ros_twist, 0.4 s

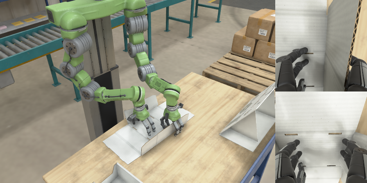R 378 -37 845, 0 14 -99, -100 -2 0, 115, tips 18 -66 147, 18 65 147, -18 64 147, -18 -65 147. L 501 69 838, 4 0 -100, 100 1 4, 71, tips 18 43 145, 18 -44 145, -18 -43 145, -18 43 145. Base. Camera 1193 -727 1839, -64 52 -57, 66 75 -5

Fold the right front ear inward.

right_twist: {linear: {x: 0.072, y: -0.185, z: 0.008}, angular: {x: -0.14, y: 0.04, z: 0.00}}
right_gripper: {position: 0.115}
right_thumb: {thumb_x: 0.000, thumb_y: 0.000, thumb_z: 0.000}
right_index: {index_x: 0.000, index_y: 0.000, index_z: 0.000}
right_middle: {middle_x: 0.000, middle_y: 0.004, middle_z: 0.000}
right_ring: {ring_x: 0.000, ring_y: 0.000, ring_z: 0.000}
left_twist: {linear: {x: 0.000, y: 0.000, z: 0.000}, angular: {x: 0.00, y: 0.00, z: 0.00}}
left_gripper: {position: 0.074}
left_thumb: {thumb_x: 0.000, thumb_y: 0.000, thumb_z: 0.000}
left_index: {index_x: 0.000, index_y: 0.002, index_z: -0.003}
left_middle: {middle_x: 0.000, middle_y: 0.002, middle_z: -0.002}
left_ring: {ring_x: 0.000, ring_y: 0.000, ring_z: 0.000}
cmd_vel: {linear: {x: 0.000, y: 0.000}, angular: {z: 0.000}}
